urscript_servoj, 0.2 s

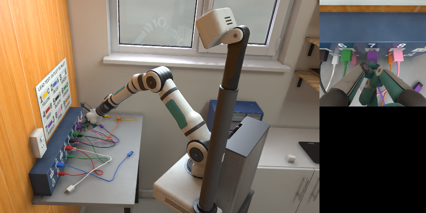R joints 3 43 88 -112 -29 -133, 799 72 95, 56 43 -71, -10 -82 -57, 12, tips 0 24 108, -23 9 81, 1 9 139, 4 -8 128, -10 0 139. Torso joints 672. Base. Camera -286 824 944, 51 -71 -48, -80 -60 5
servoj([0.0567, 0.7515, 1.5368, -1.9559, -0.5142, -2.3152])
rq_move(236)
set_thumb([0.000, 0.024, 0.108])
set_index([-0.023, 0.009, 0.081])
set_middle([0.001, 0.009, 0.139])
set_ring([0.004, -0.008, 0.128])
set_little([-0.010, 0.000, 0.139])
set_torso([0.672])
set_base([0.000, 0.000, 0.0000])

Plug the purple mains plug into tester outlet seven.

servoj([0.0382, 0.7794, 1.4830, -1.9798, -0.5082, -2.2694])
rq_move(223)
set_thumb([0.000, 0.028, 0.100])
set_index([-0.020, 0.007, 0.094])
set_middle([-0.006, -0.010, 0.123])
set_ring([0.008, -0.012, 0.122])
set_little([0.009, 0.005, 0.124])
